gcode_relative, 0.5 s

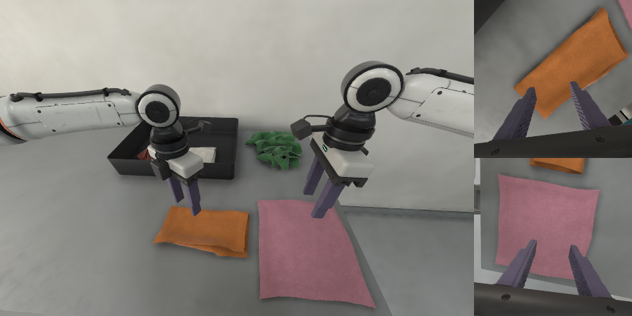R 379 -155 137, -11 0 -99, 99 4 -11, 56. L 365 163 98, -13 -1 -99, -51 -86 7, 59. Base. Head 6 43. Camera 152 8 475, 73 7 -68, 10 -100 0

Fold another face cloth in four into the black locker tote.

T1 G91 G1 X-21.4 Y-67.6 Z7.3 A-0.1 B-4.6 C-0.1 S59.1
T2 G91 G1 X-16.4 Y-29.5 Z-3.5 A0.8 B-5.4 C19.0 S64.7
